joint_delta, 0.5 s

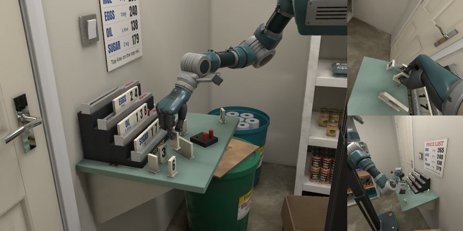R joints 27 29 -62 107 38 -53 -1, 417 75 898, 4 7 -100, 46 88 8, 0, tips 15 36 124, 16 55 125, 7 44 67, -10 40 60, -21 39 54. Torso joints 844. Base. Camera 128 951 1331, 29 -88 -37, -95 -30 -4

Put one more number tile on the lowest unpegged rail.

R464558636560390418715500t502511496i502488495m500500496r500501497l500501498 B500500500
